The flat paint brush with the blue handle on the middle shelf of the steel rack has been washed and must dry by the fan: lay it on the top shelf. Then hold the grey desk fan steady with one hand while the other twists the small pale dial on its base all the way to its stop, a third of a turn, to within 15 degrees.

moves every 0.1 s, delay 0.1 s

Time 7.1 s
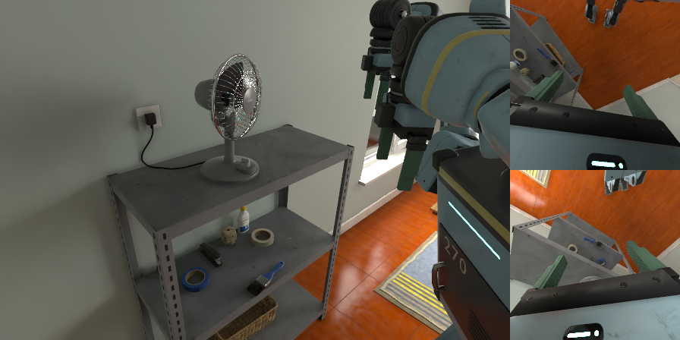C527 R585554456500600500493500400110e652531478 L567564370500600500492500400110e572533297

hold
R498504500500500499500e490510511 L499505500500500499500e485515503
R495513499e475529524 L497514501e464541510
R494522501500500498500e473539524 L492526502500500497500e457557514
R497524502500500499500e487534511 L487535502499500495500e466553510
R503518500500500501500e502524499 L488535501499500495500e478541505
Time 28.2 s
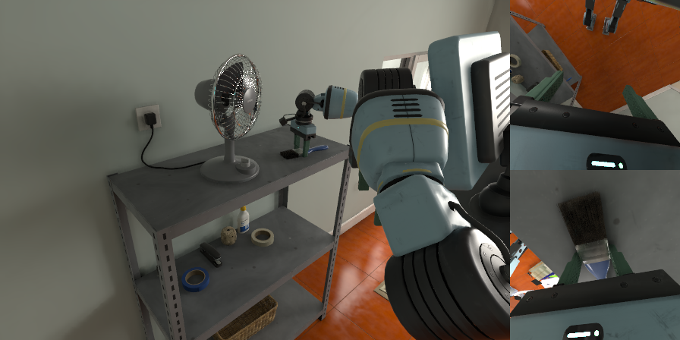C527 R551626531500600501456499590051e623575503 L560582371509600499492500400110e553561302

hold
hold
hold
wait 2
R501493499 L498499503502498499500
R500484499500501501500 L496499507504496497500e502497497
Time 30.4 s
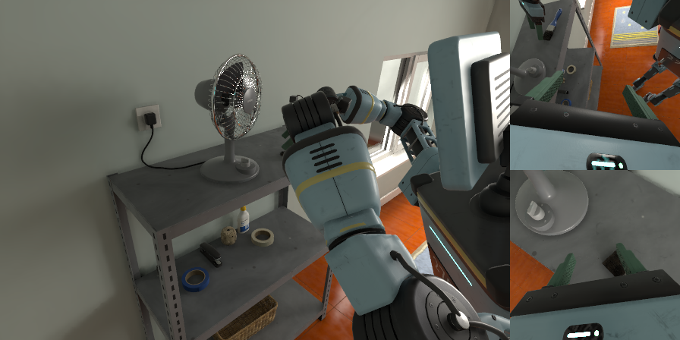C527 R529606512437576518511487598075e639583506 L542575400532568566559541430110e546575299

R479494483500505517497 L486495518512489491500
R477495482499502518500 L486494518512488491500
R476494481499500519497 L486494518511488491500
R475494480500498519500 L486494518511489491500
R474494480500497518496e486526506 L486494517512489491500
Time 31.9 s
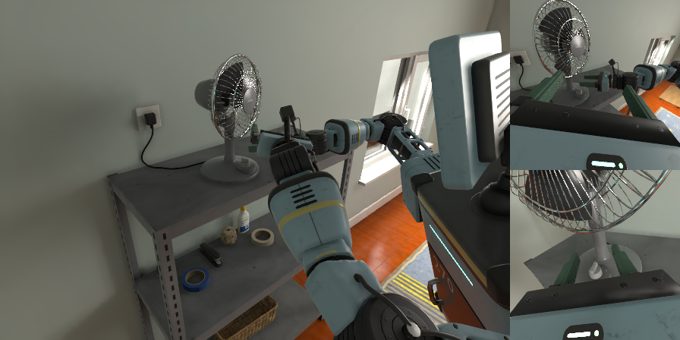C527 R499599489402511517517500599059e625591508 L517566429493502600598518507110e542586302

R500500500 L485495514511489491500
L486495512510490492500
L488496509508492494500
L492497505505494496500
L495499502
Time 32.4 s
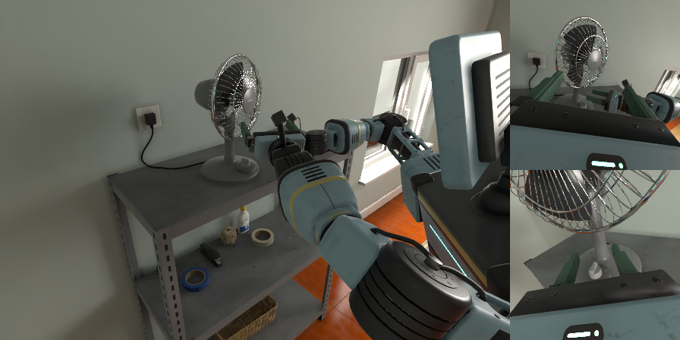C527 R499599490402511517517500599059e625591508 L510563435475487596597501526110e547573309

hold
hold
hold
R492500503500501501500
R483500506e484491496
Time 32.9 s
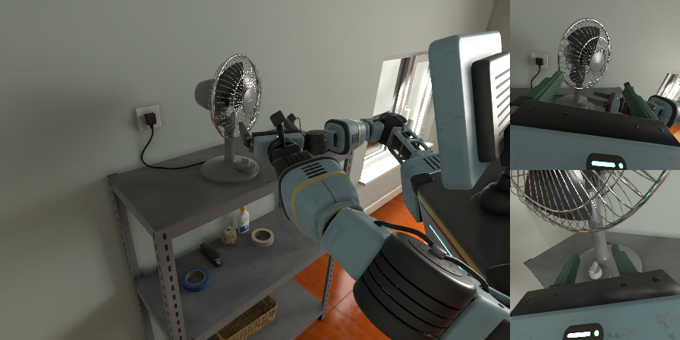C527 R499599490402511517517500599059e625591508 L509563436473487595596500527110e548570310

R475501508500502500500e478495496
R471501510e475499496
R470501509500501500500e473501495
R471501508e476502495
R476502505e478504495 L500501500
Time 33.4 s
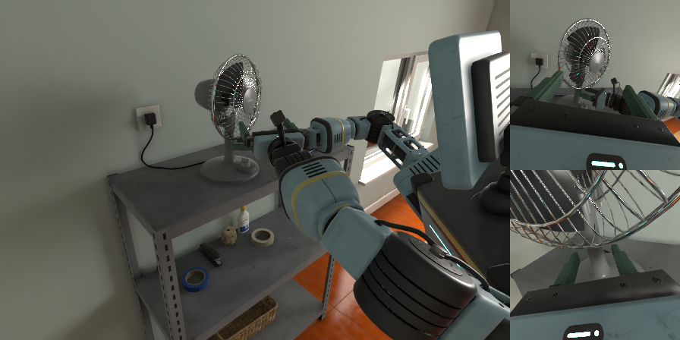C527 R484600494403511520520500598059e613589506 L509563436473487595596500527110e548570310

R484501503e485502496
R492501502e492502498
R497500501
hold
hold
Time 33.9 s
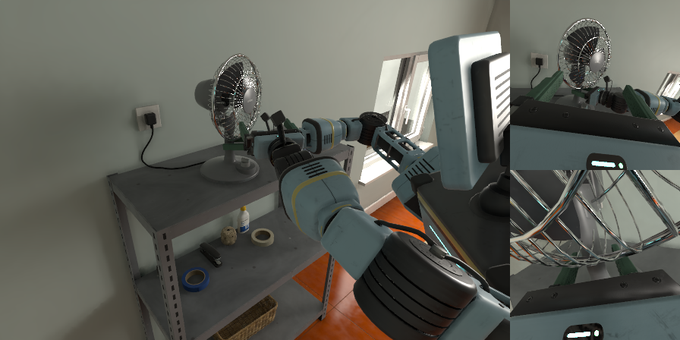C527 R478600496402510520520500598059e606590504 L509563436473487595596500527110e548570310

R500500500500501500460
R500500500500501500460
R500500500500500500460
R500500500500500500460
hold
hold
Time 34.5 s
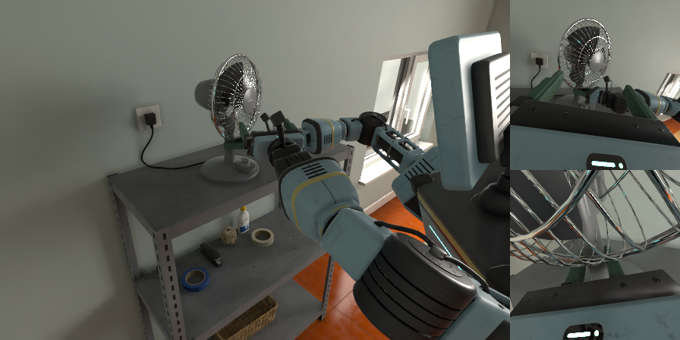C527 R478600495403510520520500598033e606590504 L509563436473487595596500527110e548570310

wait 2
R501497502
R501494502500499500500
R503491497500495500500
R505487492501491501500
R506487486501487502500
R507487482500485502500
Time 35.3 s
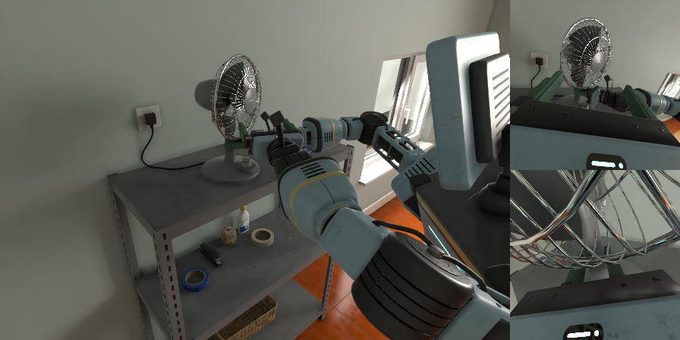C527 R478600494402512513513500599033e608589505 L509563436473487595596500527110e548570310

R508487482500485502500e509502503
R508490482500485502500
R508493484499485502500
R508494484499485502500
R508492484500485502500
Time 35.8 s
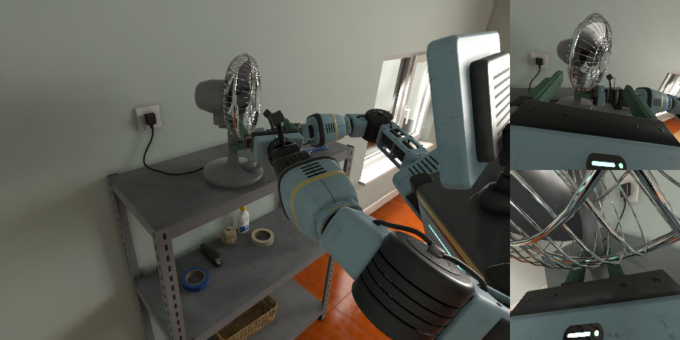C527 R481599485402512483483500598033e612586505 L509563436473487595596500527110e548570310

R508492484500485501500
R508493484500485501500
R508494484499485501500
R508496484499485500500
R508497485500486500500
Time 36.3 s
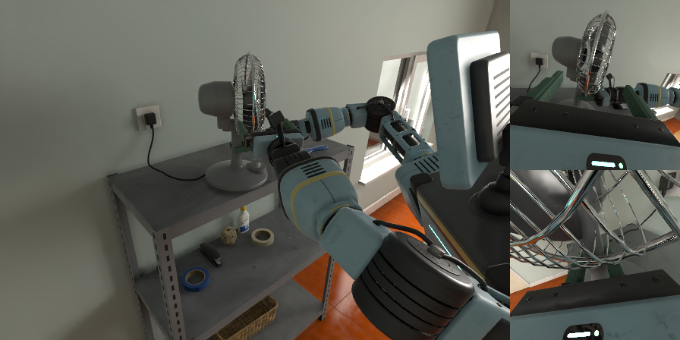C527 R485597476412511454454500589033e610576501 L509563436473487595596500527110e548570310

R505500489500491501500
R503504494499496501500
R502504498
R502503499499499500523
hold
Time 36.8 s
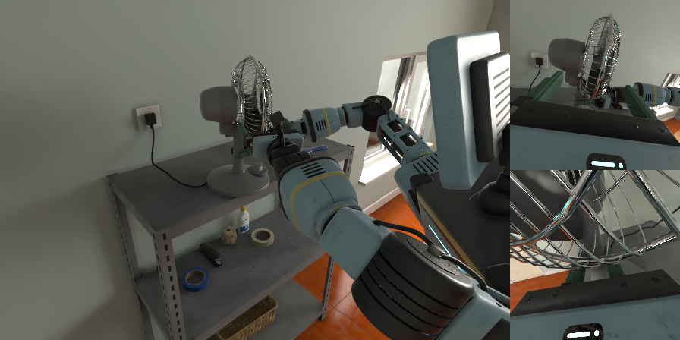C527 R486600472419511442442500581033e607575500 L509563436473487595596500527110e548570310

R503503500
hold
hold
hold
hold
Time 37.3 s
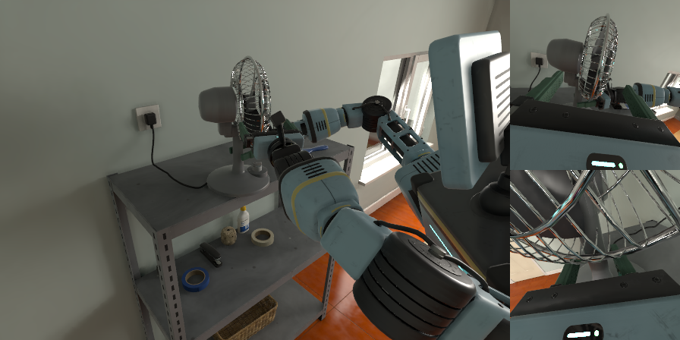C527 R487600471420511442441500581056e606575500 L509563436473487595596500527110e548570310

hold
hold
hold
hold
R507498504 L499497506
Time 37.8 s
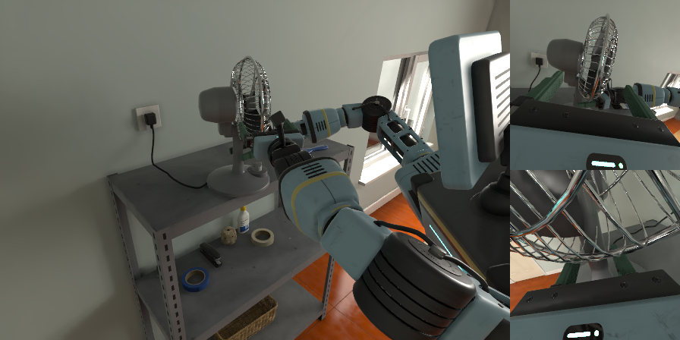C527 R487601471420511442441500581056e606575500 L509563436473487595596500527110e548570310

R515498510 L497495513
R526501515501497500500e518493502 L495494522
R533504516502492499500e517486498 L493493528
R530507511503488497500e506486495 L494494527
R524511505504485496500e494490494 L494495522
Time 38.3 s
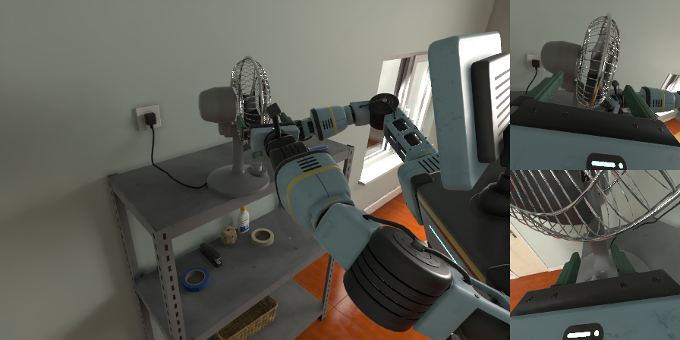C527 R497601477423512438437499578056e614573501 L507561445473487595596500527110e548575320

R516513503504483496500e481493491 L495498515
R510512505505482497500e472496489 L496499509501500501495
R507510507505482497500e467502489
R504509509505483496500 L500500501500500500495
R503508511504484496500 L501499500
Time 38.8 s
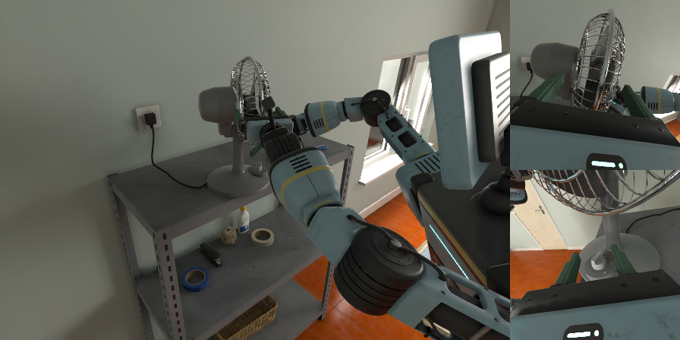C527 R506607480447523419416498554056e603570496 L504560452473486595596500527105e548583330

R503507511504485497500 L501499500500500500495
R502506509503489498500
R501503505502493499500 L500500500500500500495
hold
L500499500500500500495
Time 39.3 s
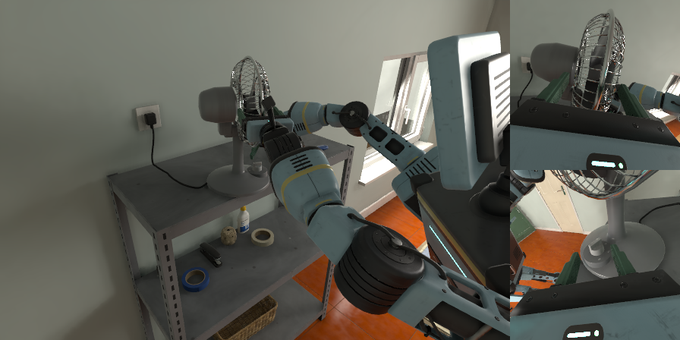C527 R507611485469531410406499533056e588578492 L505559452473486595596500527090e548582330

hold
L500500500500500500495
hold
L498500499500499500495
hold
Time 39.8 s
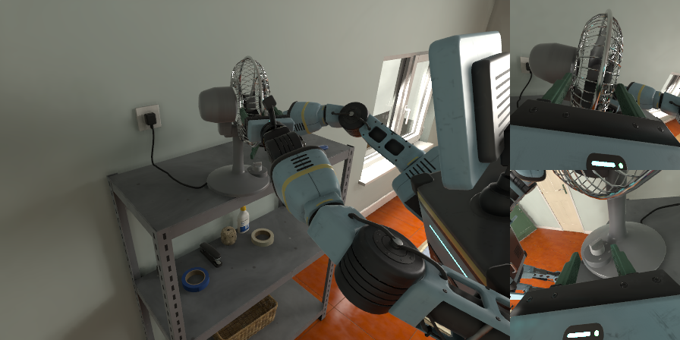C527 R508611484469531410405499533056e588578492 L505559452473486595596500527081e548583330

L498500499500500500495
hold
L498500499500499500504
hold
hold
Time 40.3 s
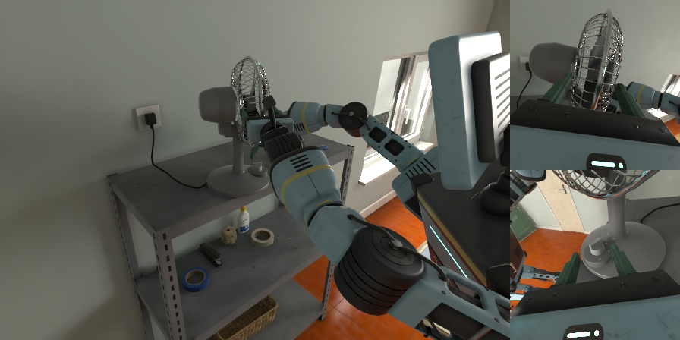C527 R507611485469531410405499533056e588578492 L505559452474487596596500526080e548583330

R496503493500499500497 L498500500
R492507485500499500496
R491508479
R492507479
R494506484
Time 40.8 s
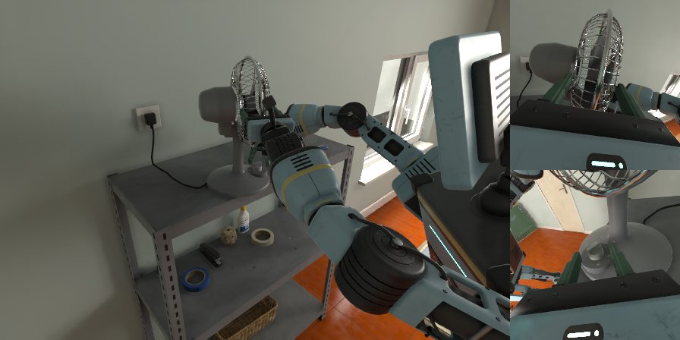C527 R505613479470531410405499532052e586577490 L505559452474487596596500527080e548582330

R496504490
R498502495
hold
hold
R500500500500500499493
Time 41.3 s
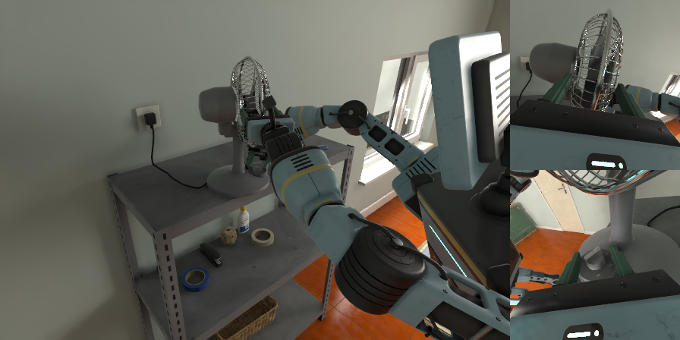C527 R503615474470531410405499532052e586576489 L505559452474487595596500527080e548582330

hold
R499500500500500500493
R499500500500500500493
R500500500500500500493
R500500500500500500493
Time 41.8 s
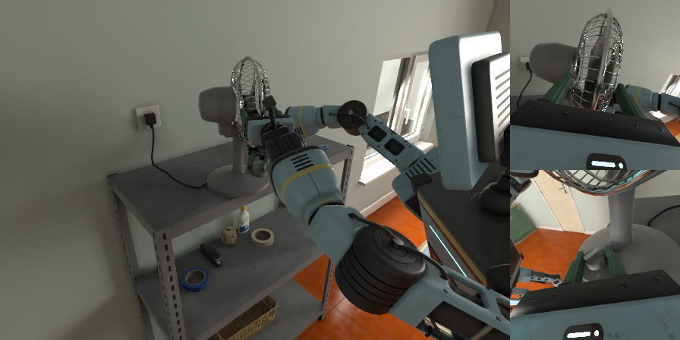C527 R503615474470531410405500532034e585576489 L505559452473487595596500527080e548582330

R500500501500500500493
R499500501500500500493
hold
R499500501500501500493
R499500501500501500504
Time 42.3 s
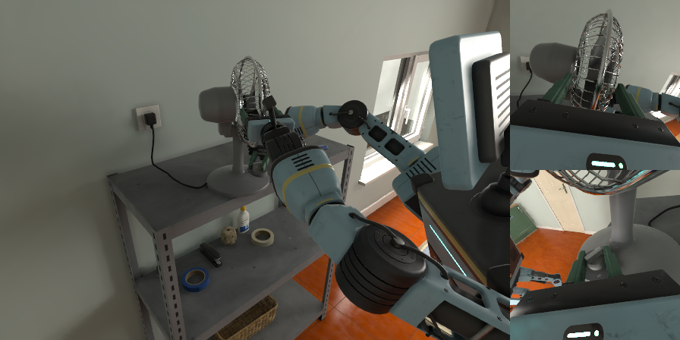C527 R503615474470531410405500531030e586576489 L505559452473487595596500527080e548582330

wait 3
R499500501500500500500
hold
hold
R498500501500504500500
R498500501500509500500
R498501501500514500500
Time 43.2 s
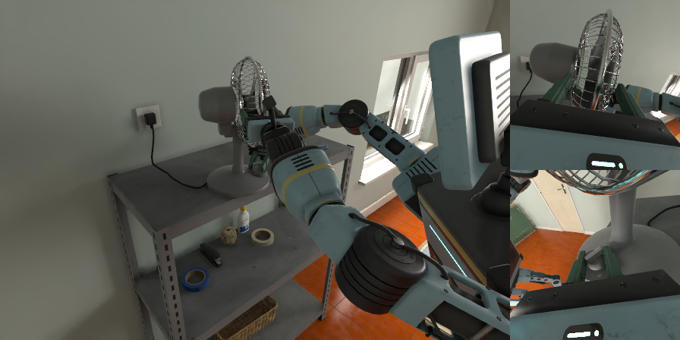C527 R503615474468531411406500534030e587575490 L505559452473487595596500527080e548582330

R498501501500517500500e531486511
R498501501500518500500
R498501500500518500500
R498501500500518500500
R498501500500518500500
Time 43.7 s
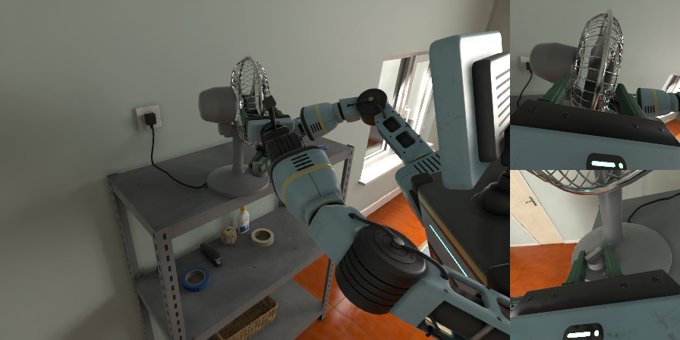C527 R502615475441531425421500562030e602567494 L505559452473487595596500527080e548582329

R498502500500518500500
R498502499500518500500
R498501499500518500500
R498501499500518500500
R498501498500517500500
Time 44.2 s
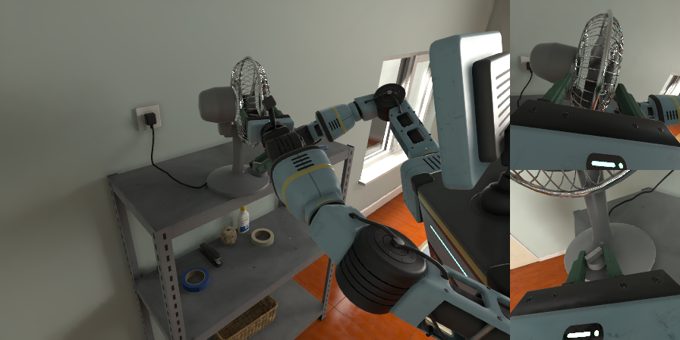C527 R501615476418530451449500586030e616565497 L505559452473487595596500527080e548582329

R497501497500517500500
R497501496500517499500
R497501495500516499500e507555520
R497501494499516500500e498546513
R498501496499517501500e492524505
